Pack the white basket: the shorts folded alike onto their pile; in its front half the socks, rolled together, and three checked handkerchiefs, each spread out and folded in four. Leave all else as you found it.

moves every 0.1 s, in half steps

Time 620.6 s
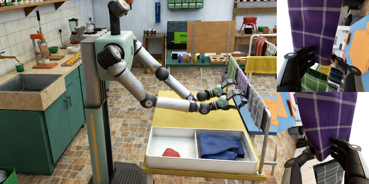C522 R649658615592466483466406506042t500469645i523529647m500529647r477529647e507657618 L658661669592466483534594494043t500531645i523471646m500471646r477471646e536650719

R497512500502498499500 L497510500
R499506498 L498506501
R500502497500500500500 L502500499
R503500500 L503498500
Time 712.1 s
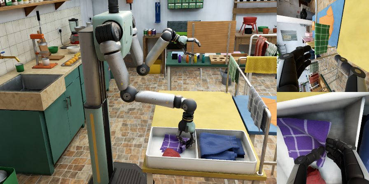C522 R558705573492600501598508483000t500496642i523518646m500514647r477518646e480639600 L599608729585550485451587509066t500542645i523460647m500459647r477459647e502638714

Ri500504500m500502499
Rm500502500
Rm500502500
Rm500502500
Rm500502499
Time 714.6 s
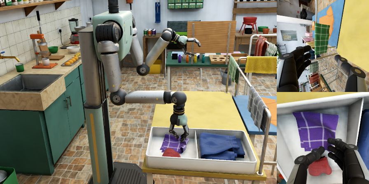C522 R547693569500600500598500482007t500496641i523521646m500521646r477521646e466641596 L599608729585550485451587509066t500542645i523460647m500459647r477459647e502638714

R466504486
R471506490
R475508492
R488508494
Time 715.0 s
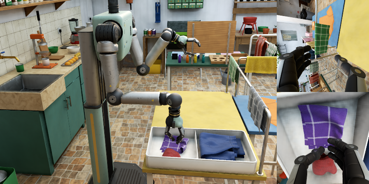C522 R542695567500600500598500482007t500496641i523521646m500521646r477521646e461642597 L599608729585550485451587509066t500542645i523460647m500459647r477459647e502638714

R496512498
R500518500
R504520499
R507518499
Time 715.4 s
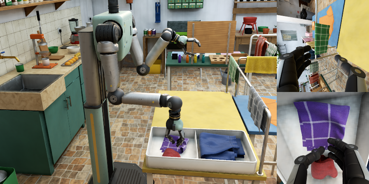C522 R543699567500600500598500482007t500496641i523521646m500521646r477521646e462642600 L599608729585550485451587509066t500542645i523460647m500459647r477459647e502638714

R508514501
R510508500
R513506497
R515504496
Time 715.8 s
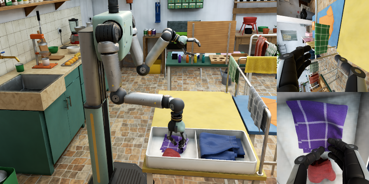C522 R545701566500600500598500482007t500496641i523521646m500521646r477521646e466642601 L599608729585550485451587509066t500542645i523460647m500459647r477459647e502638714

R516504497
R516504497
R514504499
R514504499
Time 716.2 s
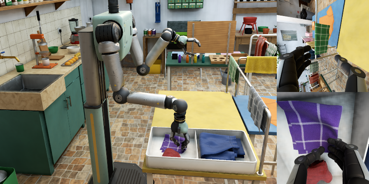C522 R549703566500600500598500482007t500496641i523521646m500521646r477521646e470641601 L599608729585550485451587509066t500542645i523460647m500459647r477459647e502638714

R512504498
R509504498
R509504498
R509504498
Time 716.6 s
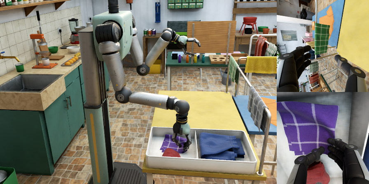C522 R552704565500600500598500482007t500496641i523521646m500521646r477521646e473641602 L599608729585550485451587509066t500542645i523460647m500459647r477459647e502638714

R507504499
hold
hold
hold
R499500498
